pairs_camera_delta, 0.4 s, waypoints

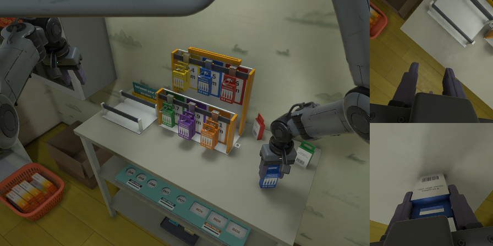R 289 171 850, 1 76 65, 100 -4 3, 53. L -361 -144 837, 2 49 87, 100 0 -2, 40. Base. Camera 753, -1 -76 -65

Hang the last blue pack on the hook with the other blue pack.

R: grip=-3 | L: position x=+0 y=+0 z=+0 | base forward=+0 left=+0 turn_left=+0.0
